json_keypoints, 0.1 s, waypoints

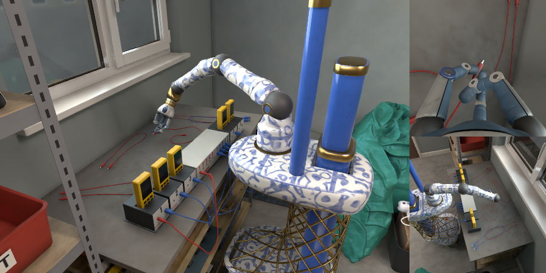R 685 -48 834, 21 59 -78, 98 -15 15, 11, tips 0 -7 142, -18 -10 95, -4 12 146. Base. Camera -172 1016 1501, 42 -78 -47, -89 -46 -4
{"arm": {"points": [660.4, -118.5, 928.1, 670.2, -45.7, 832.0, 700.3, -50.3, 836.5], "thumb": [0.0, -6.7, 142.0], "index": [-17.9, -10.1, 94.8], "middle": [-4.1, 12.3, 145.7]}, "base": [0.0, 0.0, 0.000]}

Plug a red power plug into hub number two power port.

{"arm": {"points": [639.9, -109.9, 974.4, 651.1, -37.2, 878.6, 677.9, -41.2, 882.6], "thumb": [0.0, 5.8, 133.1], "index": [-17.8, -10.0, 95.5], "middle": [3.4, -8.1, 136.6]}, "base": [-0.4, 0.0, 0.000]}
